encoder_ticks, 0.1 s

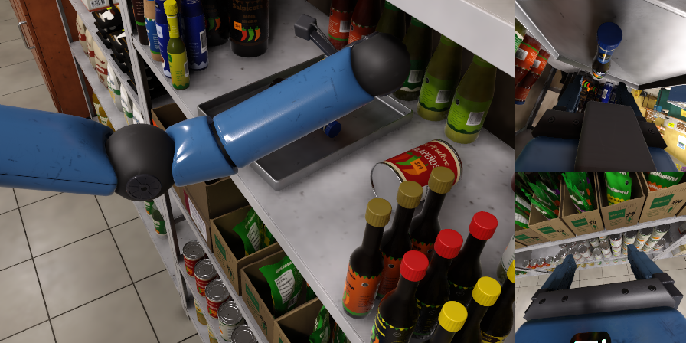R joints 10 -40 131 16 -44 163, 361 -223 1017, 75 6 -65, 3 -100 -6, 94. L joints -15 60 54 -55 -113 -88, 710 221 1295, 6 76 -64, -98 -9 -20, 64. Torso joints 830. Camera 309 -354 1775, 34 64 -69, 88 -48 -1
2164,1594,3543,2229,1544,3905,94,1877,2730,2660,1424,765,1052,64,830

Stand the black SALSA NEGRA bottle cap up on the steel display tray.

2160,1594,3543,2225,1544,3910,94,1892,2714,2662,1432,785,1056,64,830
